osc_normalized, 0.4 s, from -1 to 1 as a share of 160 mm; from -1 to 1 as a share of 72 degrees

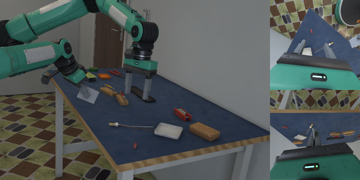R 468 286 148, 19 51 -84, -93 36 1, 2. L 673 305 200, -1 -6 -100, -99 15 0, 68. Camera 1106 -526 511, -44 84 -31, 87 49 9

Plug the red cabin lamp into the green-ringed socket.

[0.000, 0.000, 0.000, 0.000, 0.000, 0.000, 1.00, 0.112, -0.077, 0.005, 0.042, -0.001, 0.319, -0.23]
